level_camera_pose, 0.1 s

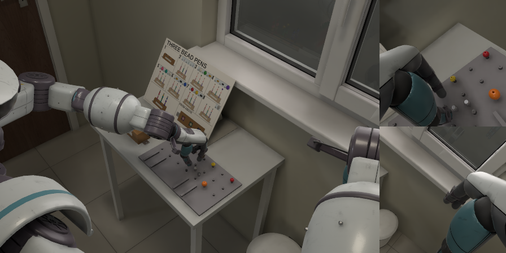R 345 648 507, -1 100 -1, 64 1 77, 119, tips 21 -14 152, 30 130 154, 6 130 155. L 18 1037 970, 3 100 2, -83 4 -55, 9, tips 21 -37 153, 23 -79 155, 9 -54 93. Base. Camera 1823, 0 67 74, 100 0 0
R586662377499600499564501577119t500500500i500500500m500500500 L504759492503600502417504445009t500500500i500500500m500500500 B500500500

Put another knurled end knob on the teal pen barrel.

L505763492504600502417504445008
